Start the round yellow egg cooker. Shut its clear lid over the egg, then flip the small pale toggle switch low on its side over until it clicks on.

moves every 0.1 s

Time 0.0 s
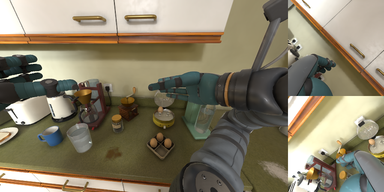C527 R511523315406519528532522592096t515488623i521606624m504606625r487607622l472604602e575556313 L461510291549495587586521453096t515512623i521394624m504394625r487393622l472396602e410556216

R500499498 L500500498
Rm500498500
Ri498500500m500481499r500489501l500498501
Ri496500500m500456485r500458494l502476507
R500500498i495500500m502446462r502437467l506446496
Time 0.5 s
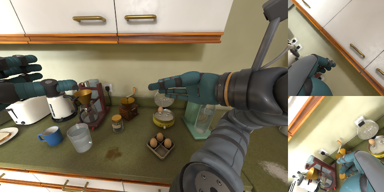C527 R510523315406519528532522592085t515488623i518605624m504570616r487575619l473587608e575556313 L461510291549495587586521453096t515512623i521394624m504394625r487393622l472396602e410556216

Rm502461457r503451448l507440468
Ri498500500m502484470r502479458l505464455
Rl501490466
Rm500499494
Ri500499500m500500496r500501495l500501494
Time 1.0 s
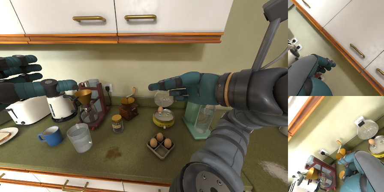C527 R511523315406519528532522592072t515488623i515605624m506544577r490539570l478538563e575556313 L461510291549495587586521453096t515512623i521394624m504394625r487393622l472396602e410556216

R501501504500501498500t500506501i500494501e499502502
R503505512499501494500t500511501i500491501e502507499
R505509522499502490500t500508501i500492501e511514487 Le500500501
R508513532499503487500i500497500e520514473 Le499500501
R509515537498504485500t500510501i500488501m500500498r500500499l500500499e523507466
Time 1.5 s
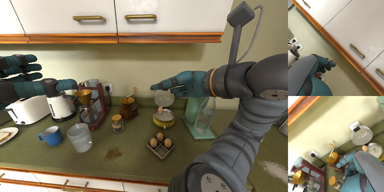C527 R513529327412535530538519590057t515498624i515595625m506544574r490540566l478539560e579561307 L461509291549495587586521453096t515512623i521394624m504394625r487393622l472396602e410556216

R510517539498504484500t500502500i500499500m500500499r501500500l501500500e521499465
R510517539498504483500r500500501e513492477
R510517540498505483500m500500501r500500501e505490492
R509517541498505483500
R508518541498505484500
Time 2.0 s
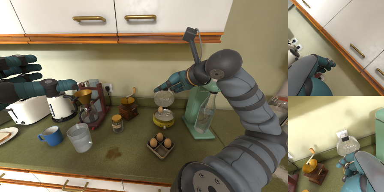C527 R519538347427560534548510587054t515500624i515594625m506544574r490540567l479539560e585557299 L461509291549495587586521453096t515512623i521394624m504394625r487393622l472396602e410556216

R508518540498504483500
R509518540498504483500
R509518540498505483500
R509518540499505483500
R508518539499504484500e488493517
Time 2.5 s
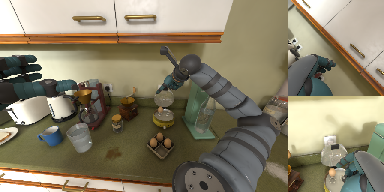C527 R525550372455582535556496582054t515499624i515594625m506544574r490540567l479539560e581550304 L461510291549495587586521453096t515512623i521394624m504394625r487393622l472396602e410556215

R508517536498504485500e486496519
R507513529499503488500e487496516
R505509520500502491500e491498511
R502504510500501495500
R501501502
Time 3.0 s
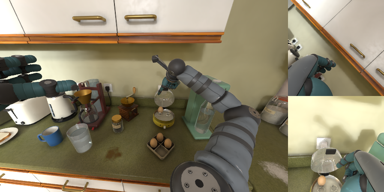C527 R529557385471589534558488581054t515499624i515594625m506544574r490540567l479539560e576549311 L461510291549495587586521453096t515512623i521394624m504394625r487393622l472396602e410557215

hold
hold
hold
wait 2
R499498497
hold
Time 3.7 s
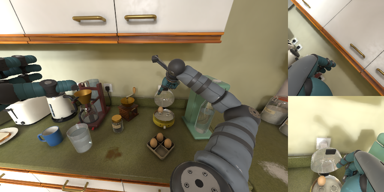C527 R528556384471589535558488581054t515499624i515594625m506544574r490540567l479539560e575549311 L461510291549495587586521453096t515512623i521394624m504394625r487393622l472396602e410557215

hold
R501500500
R503502510500501499500
R505505521
R507507531500500498500
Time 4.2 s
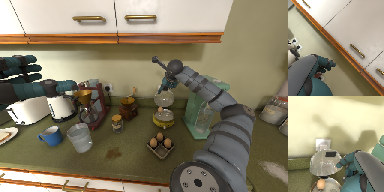C527 R530558391472590534558488580054t515499624i515594625m506544574r490540567l479539560e574549313 L461510291549495587586521453096t515512623i521394624m504394625r487393622l472396602e410557215

R509508538500500497500
R508508539500501498500
R507508537501501498500
R506508536501501496500
R505509533501501496500
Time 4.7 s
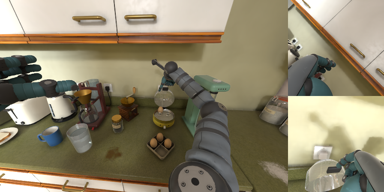C527 R534563413477591534558485580054t515499624i515594625m506544574r490540567l479539560e563554323 L461510291549496587586521453096t515512623i521394624m504394625r487393622l472396602e410557215

R503512527500502495500
R501513519500502494500
R500514508500501496500
R500514497501501498500
R501509489
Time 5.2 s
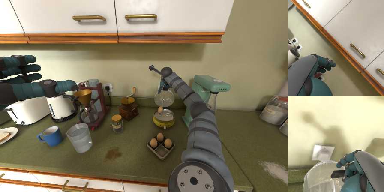C527 R534571419485593534559481579054t515499624i515594625m506544574r490540567l479539560e557557327 L461510291549495587586521453096t515512623i521394624m504394625r487393622l472396602e410556215

R500504484
R498502480500501501500
R497503475499502503500i499498500
R496506470499503504500i498496501
R496509467499505505500i498495501e518490484
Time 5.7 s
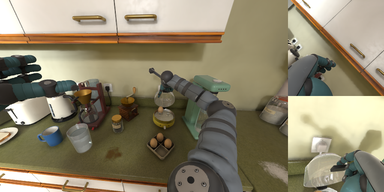C527 R533573407482592535562483576057t515499624i516599625m506544574r490540567l479539560e567551320 L461510291549495587586521453096t515512623i521394624m504394625r487393622l472396602e410557215

R496514464499506507500i498494501e518493483
R496518462499506508500i498493501
R496523462499507508500i498492501
R495527464499507508500
R495531468499507509500i499494501
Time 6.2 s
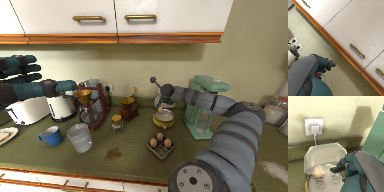C527 R530585388474589538573493568055t515499624i515595625m506544574r490540567l479539560e576546310 L461510291549495587586521453096t515512623i521394624m504394625r487393622l472396602e410557215

R496534472499507509500i499494501
R496537477499507509500
R496537481499506508500
R497532486499505506500
R498527490499503504500
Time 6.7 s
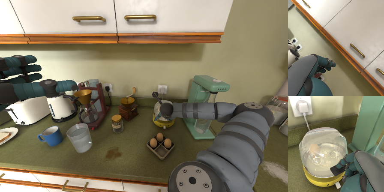C527 R528604378467585541581503559054t515499624i515593626m506544574r490540567l479539560e578545307 L461510291549495587586521453096t515512623i521394624m504394625r487393622l472396602e410557215

R499520494
R500515496
R500510497
R499507498i500497500
R499505498i500498500
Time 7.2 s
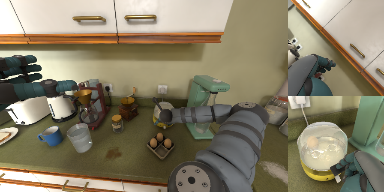C527 R528611377466585541581504559053t515499624i515592626m506544574r490540567l479539560e577546309 L461510291549495587586521453096t515512623i521394624m504394625r487393622l472396602e410557215

R500504499i500499500
R500503499
R500502499
R500502499i499500500e501504500
R500502499
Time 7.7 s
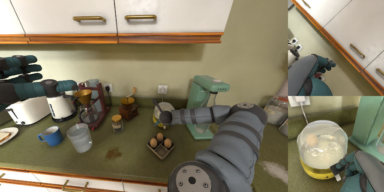C527 R528612377466585540581504559054t515499624i515593626m506544574r490540567l479539560e577547309 L461510291549495587586521453096t515512623i521394624m504394625r487393622l472396602e410557215

R500502499i499500500
Ri499500500
Ri499501500
R501501500
Ri499501499
hold
R501501500500501501500
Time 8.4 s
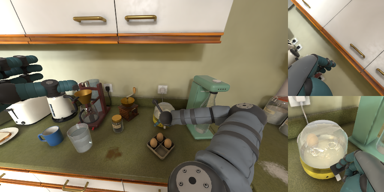C527 R528613377466585541581504559054t515499624i515593625m506544574r490540567l479539560e577547310 L461510291549495587586521453096t515512623i521394624m504394625r487393622l472396602e410557216

R502498499499502504500i499502500
R504495499497503507500
R509491498496504510500i498502500
R512489497495506513500
R513490497495507515500i499500500
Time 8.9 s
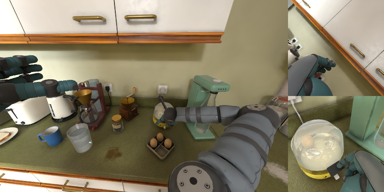C527 R531610376457582538583519553055t515499624i514595625m506544574r490540567l479539560e580545304 L461510291549496587586521453096t515512623i521394624m504394625r487393622l472396602e410557215

R513493497494507516500i501499500
R514498497494506516500
R514501498495506516500
R512504499495507516500
R510506499494507516500e505507492
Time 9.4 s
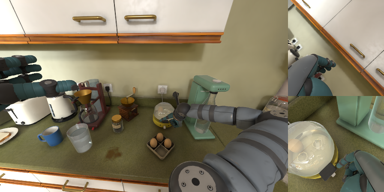C527 R537609376438569537578549538055t515499624i515594625m506544574r490540567l479539560e584544296 L461510291549495587586521453096t515512623i521394624m504394625r487393622l472396602e410557215

R508508500494507515500e504509495
R505509502494507515500
R503510503494507516500
R502510503494507516500
R502510503495507515500
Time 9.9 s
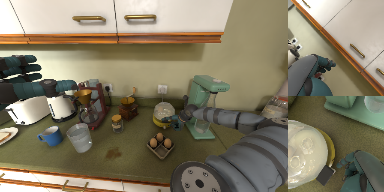C527 R540613377425553539563574521055t515499624i515594625m506544574r490540567l479539560e586549294 L461510291549495587586521453096t515512623i521394624m504394625r487393622l472396602e410557215

R502510503495507515500
R503511503494506516500
R503511503494506516500
R503511502494507515500
R502512502494507515500
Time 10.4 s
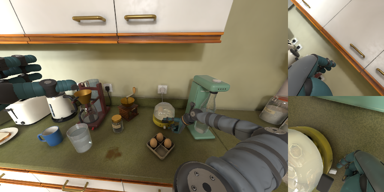C527 R541619380417534545540591505055t515499624i515594625m506544574r490540567l479539560e586558295 L461510291549496587586521453096t515512623i521394624m504394625r487393622l472396602e410557215

R499511502495506513500
R496508502497504509500
R492506502498502505500
R490504502
R490502501
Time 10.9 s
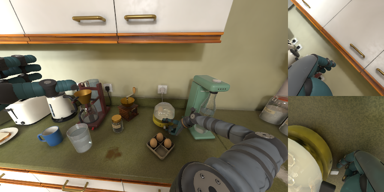C527 R538623382416524548526597498055t515499624i515594625m506544574r490540567l479539560e585564297 L461510291549495587586521453096t515512623i521394624m504394625r487393622l472396602e410557215

R491501500
R494500500
hold
hold
Rt500503500i500496500
Rt500508500i500491500
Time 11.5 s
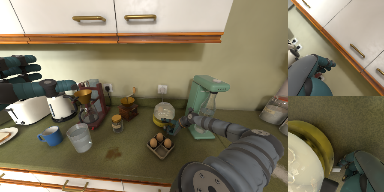C527 R535623383416524548526596498053t515500624i515593625m506544574r490540567l479539560e584564299 L461510291549495587586521453096t515512623i521394624m504394625r487393622l472396602e410557215

Rt500502500i500498500r500500499
Rt500511501i501489501m500500499r500500498l500500499
Rt501525499i502474499m500500497r500500497l500500497
Rt503540493i504459493r500500497
Rt503541491i504459491m500500497r500500497l501500497
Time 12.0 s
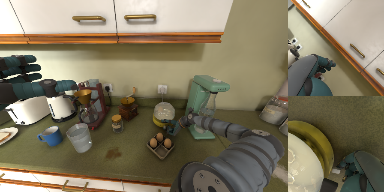C527 R535624382416524548526597497039t515509625i515583626m506544572r490540564l479539558e584564298 L461510291549495587586521453096t515512623i521394624m504394625r487393622l472396602e410557215

Rt503547485i504463487m500500497r500500497
R501501500t501539489i503470491m500500497r500500497l501501498
Rt501530493i504478495m500500497r500500497l500500498
Rt500521496i503487498m500500497r500500497l500500498
R500499499500500500500t499515498i502493499m500500497l500500498
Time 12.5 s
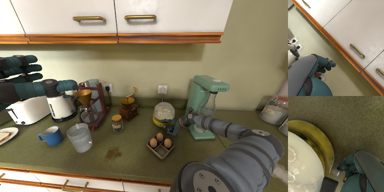C527 R535623383416524548526597498032t516512625i514575625m506544567r491540559l479539554e585564299 L461510291549495587586521453096t515512623i521394624m504394625r487393622l472396602e410557216

Rm500500497r500501498l500501498
R500500499m500500497
Rm500501498r499501498l500501499
R500499499500500500500
hold
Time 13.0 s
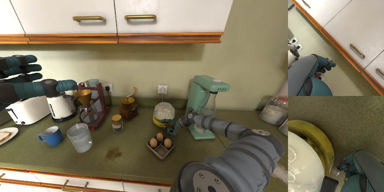C527 R535623383416524548526597497032t515513625i514577625m506545563r490541557l479541551e585563299 L461510291549495587586521453096t515512623i521394624m504394625r487393622l472396602e410557216

Ri502490499r500502499l500501499
hold
Rt500514498
Rt500506500i501495500r499500500
Rt500499500i499500500r500499500l500499501
Ri500501500
Rt500499500i500502500
Rt500499500i500502500
Rt500497500i500503500
Rt500493500i500509500m500499505r500499504l500500502
Ri501509500m500500506l501499503
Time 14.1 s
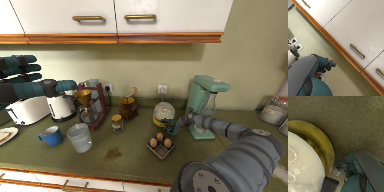C527 R535623383416524548526597497041t515508625i514583625m506544564r490541557l478541552e584563298 L461510291549495587586521453096t515512623i521394624m504394625r487393622l472396602e410557215

Rm500500506r500499507l501498504
Rm500500506l501499505
R502497496501500499500t500494500i500506500m500499505r500500504
R507494492501499498500t500490500i500510500r500500502l500500503
R509490488502498494500i500509500r500500502
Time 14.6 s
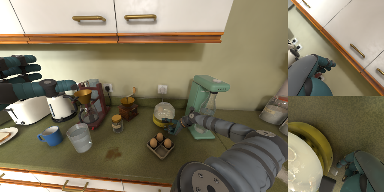C527 R537621381416525548528596498059t515496625i515597625m506543574r490540565l478539559e585562297 L461510291549495587586521453096t515512623i521394624m504394625r487393622l472396602e410557215

R506487487502497489500
R505481486503496487500
R505474483504495486500
R504467481503496486500
R502461480503496486500e502473482
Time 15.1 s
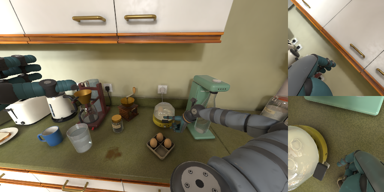C527 R540608372422544544552585506063t515494625i515600625m506543574r490540566l478539559e587548290 L461510291549495587586521453096t515512623i521394624m504394625r487393622l472396602e410557215

R500459480503496487500e501477481
R499460482503496489500
R499467485502496491500
R499477489502497494500
R499487494501499497500
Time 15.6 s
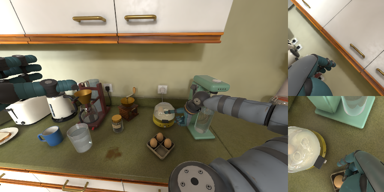C527 R540591364428556542565574514063t515494625i515600625m506543574r490540566l478539559e587537281 L461510291549495587586521453096t515512623i521394624m504394625r487393622l472396602e410557216

hold
hold
hold
hold
hold
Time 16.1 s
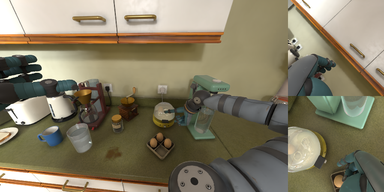C527 R540591364428556542566574513063t515494625i515600625m506543574r490540566l478539559e587536281 L461510291549495587586521453096t515512623i521394624m504394625r487393622l472396602e410557215

hold
hold
hold
hold
hold
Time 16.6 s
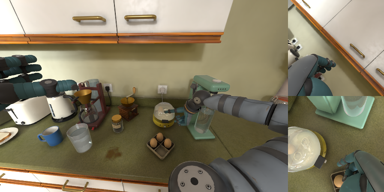C527 R540591364428556542566574514063t515494625i515600625m506543574r490540566l478539559e587536281 L461510291549495587586521453096t515512623i521394624m504394625r487393622l472396602e410557215

done
